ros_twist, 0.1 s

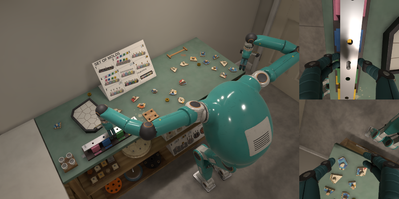R 287 -390 108, 0 -1 -100, -51 86 0, 67, tips 0 -43 145, 12 42 147, -12 42 147. L 348 675 73, 0 0 -100, 100 3 0, 41, tips 0 29 145, 12 -29 146, -12 -29 147. Base. Camera -526 827 1354, 57 -30 -76, -53 -84 -7

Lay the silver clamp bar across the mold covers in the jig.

right_twist: {linear: {x: 0.000, y: 0.000, z: 0.000}, angular: {x: 0.00, y: 0.00, z: 0.00}}
right_gripper: {position: 0.068}
right_thumb: {thumb_x: 0.000, thumb_y: 0.000, thumb_z: 0.000}
right_index: {index_x: 0.000, index_y: 0.000, index_z: 0.000}
right_middle: {middle_x: 0.000, middle_y: 0.000, middle_z: 0.000}
left_twist: {linear: {x: 0.000, y: 0.000, z: 0.000}, angular: {x: 0.00, y: 0.00, z: 0.00}}
left_gripper: {position: 0.052}
left_thumb: {thumb_x: 0.000, thumb_y: 0.000, thumb_z: 0.000}
left_index: {index_x: 0.000, index_y: 0.000, index_z: 0.000}
left_middle: {middle_x: 0.000, middle_y: 0.000, middle_z: 0.000}
cmd_vel: {linear: {x: 0.000, y: 0.000}, angular: {z: 0.00}}
